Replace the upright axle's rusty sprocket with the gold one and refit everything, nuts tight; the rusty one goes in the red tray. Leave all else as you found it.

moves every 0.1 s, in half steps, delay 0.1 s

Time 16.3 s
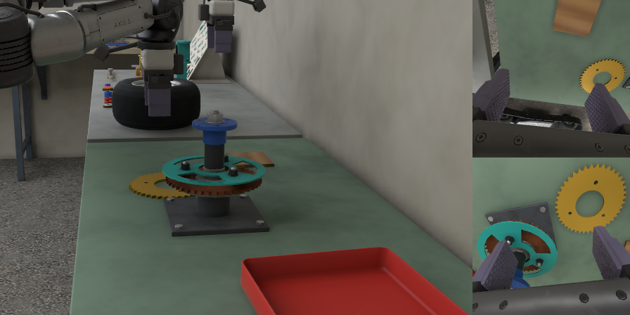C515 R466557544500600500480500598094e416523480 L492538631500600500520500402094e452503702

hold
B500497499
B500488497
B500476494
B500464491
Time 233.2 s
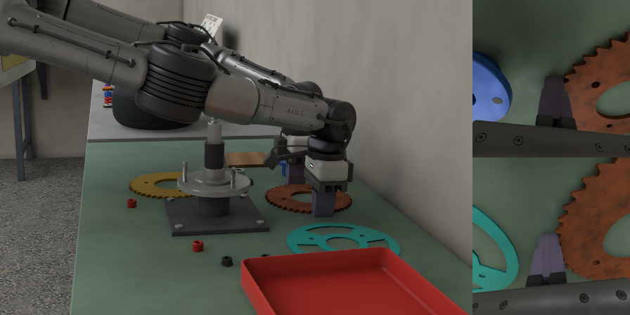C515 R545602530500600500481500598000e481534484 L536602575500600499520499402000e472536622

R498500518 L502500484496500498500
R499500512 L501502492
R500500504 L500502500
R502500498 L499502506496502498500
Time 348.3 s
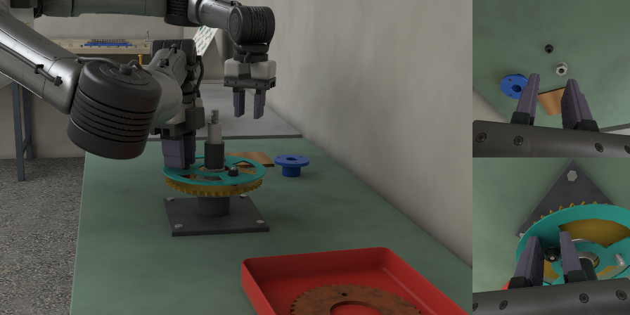C515 R479577523507600498529500596023e465536443 L510565572500600500405500531030e471512644

R499500490500390500500e493472475
R503498490500390500500e494472477
R503500490500390500500
R505500491500388500500
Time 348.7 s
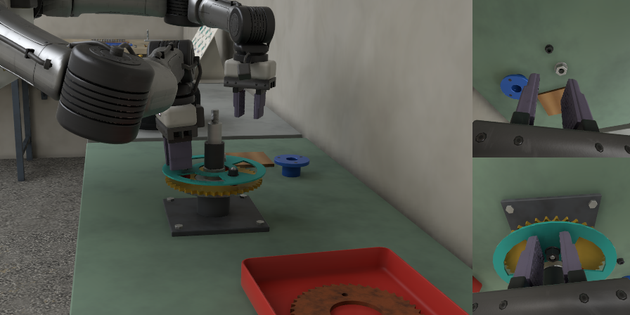C515 R479577520506600503449500586023e464530438 L510565572500600500405500531030e471512644

R507500493500390500500
R509500493500398500484
R508500495500436500500
R504500500500478500500
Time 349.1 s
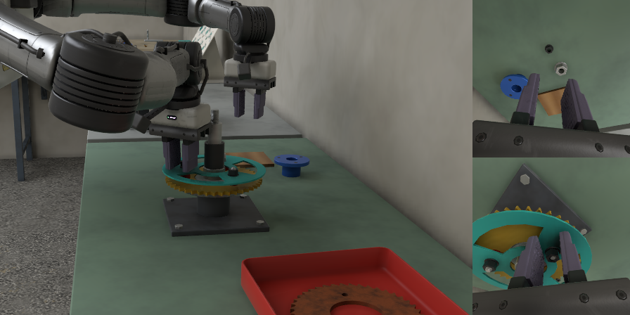C515 R480577519502600507406500534022e463527436 L510565572500600500405500531030e471512644

hold
R500500500
hold
R500500500500508500500
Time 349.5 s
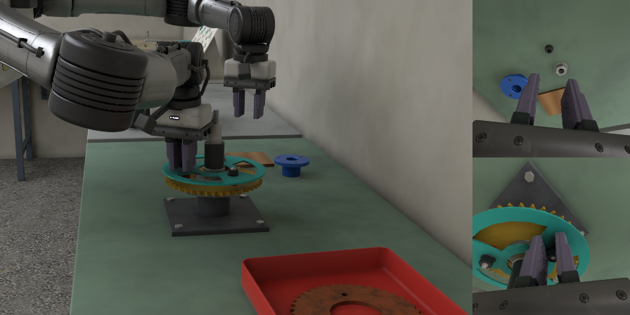C515 R480577519502600507405500532014e463527436 L510565572500600500405500531030e471512644

R496500502500546500500
R492500505500588500500e503510508
R493500509500606500500e505514512
R493500511500610500500e508516517
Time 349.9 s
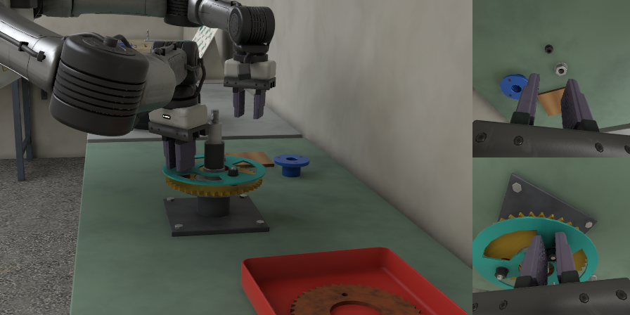C515 R479577520505600504437500577014e463529438 L510565572500600500405500531030e471512644

R495500511500610500500
R497500512500610500500
R499500512500610500500
R503500512502608500500
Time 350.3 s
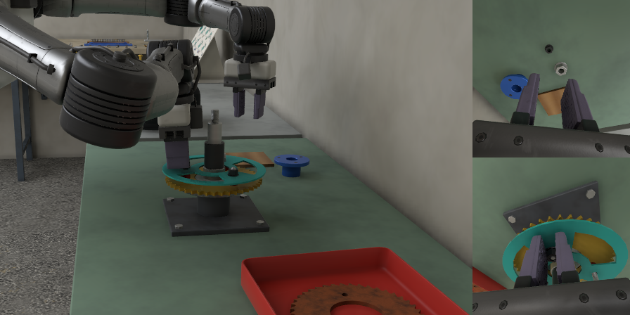C515 R478578522507600498515501599014e465535442 L510565572500600500405500531030e471512644

R505500512502610500500
R507500509500604500510e506518521
R505500506502562500509
R502500504502520500500
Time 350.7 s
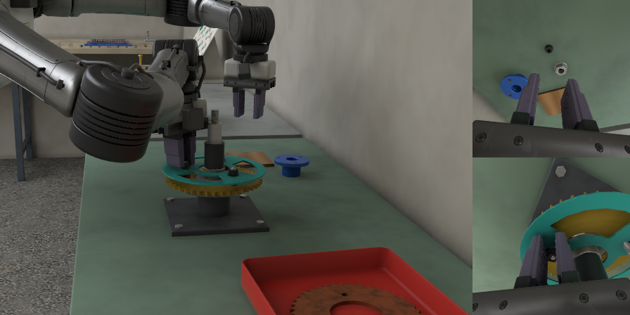C515 R479578524505600495574500567014e466539446 L510565572500600500405500531030e471512644

R500500502
hold
R500500498500500500500
R500500498500492500500
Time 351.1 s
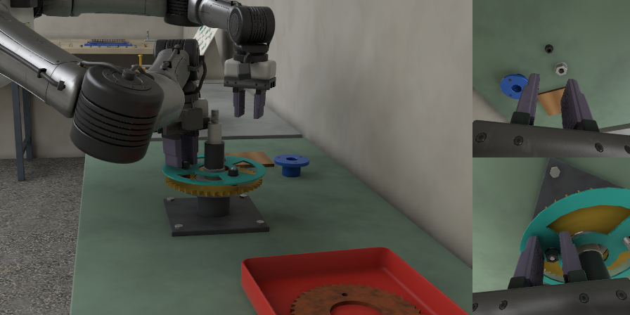C515 R479578524505600495575500566023e466539446 L510565572500600500405500531030e471512644

R498500496500454500500
R495500492500412500500
R495500490500394500500
R497500488500390500500
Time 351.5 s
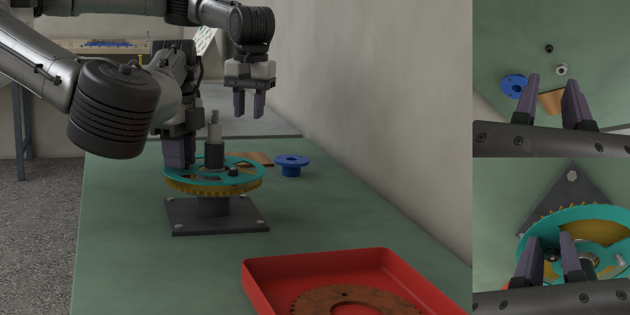C515 R479578523507600498529500596023e465536443 L510565572500600500405500531030e471512644

R499500488500390500500e494472477
R501500490500390500500e496470478
R505500491500390500500e496474482
R507500491500390500500
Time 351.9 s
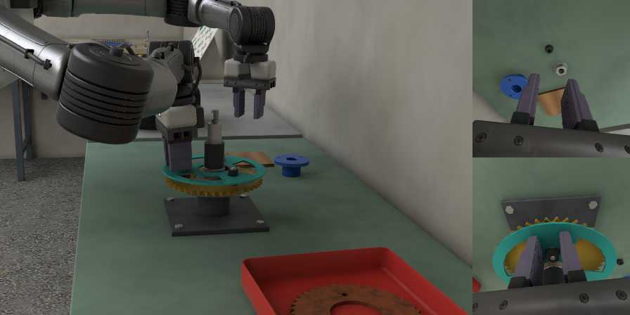C515 R479578521506600504448500586023e464530438 L510565572500600500405500531030e471513644

R507498491500390500500
R507500493500398500484
R506500497500438500500
R502500500500478500500
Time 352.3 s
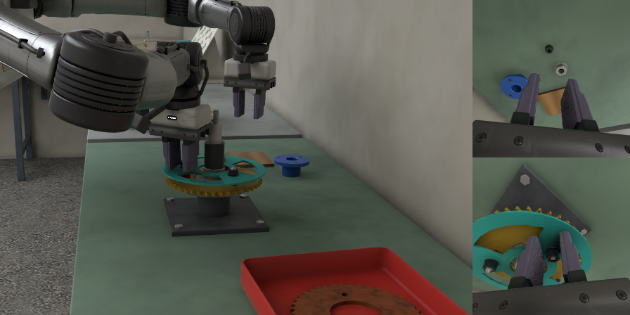C515 R480578519502600507406500534022e463527436 L510565572500600500405500531030e471512644

R500500500
hold
hold
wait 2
R496500502500546500500
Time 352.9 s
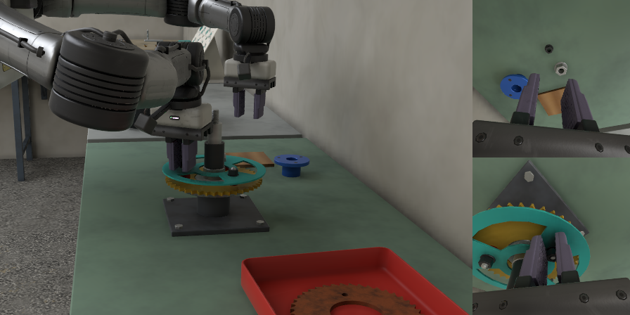C515 R480578519502600507405500532014e463527436 L510565572500600500405500531030e471512644

R492500505500592500500
R491500507500608500500e503516512
R493500509500610500500e508512517
R495500511500610500500
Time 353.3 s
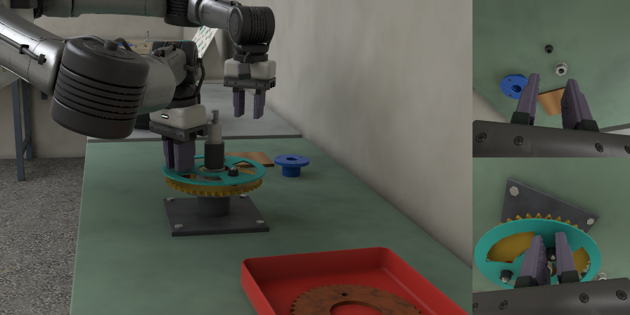C515 R479578520506600504445500583014e464530438 L510565572500600500405500531030e471512644

R497500512500610500500
R499500512500610500500
R501500512500608500500
R503500512502610500500e506520521
